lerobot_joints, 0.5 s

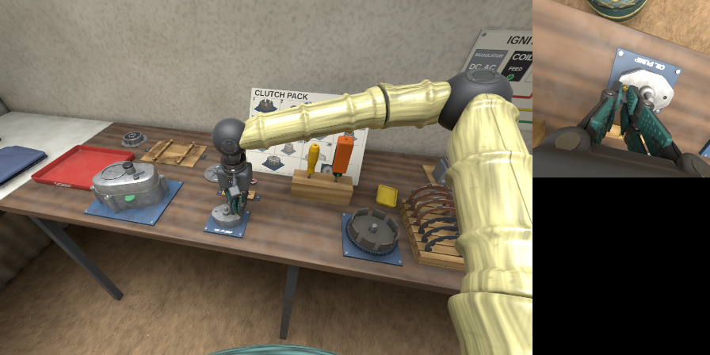R joints 107 29 75 117 100 78 -77, 604 23 60, 0 0 -100, 30 95 0, 10. Torso joints 533. Base. Camera 134 -9 570, 75 -8 -65, -11 -99 0
{"j1.pos": 106.7, "j2.pos": 29.0, "j3.pos": 75.1, "j4.pos": 116.9, "j5.pos": 100.0, "j6.pos": 77.6, "j7.pos": -77.5, "grip.pos": 9, "t1.pos": 533.4, "forward.pos": 0.0, "left.pos": 0.0, "turn_left.pos": 0.0}

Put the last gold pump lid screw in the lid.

{"j1.pos": 107.1, "j2.pos": 29.1, "j3.pos": 75.4, "j4.pos": 116.9, "j5.pos": 100.5, "j6.pos": 77.8, "j7.pos": -77.6, "grip.pos": 13, "t1.pos": 533.4, "forward.pos": 0.2, "left.pos": 0.0, "turn_left.pos": 0.0}
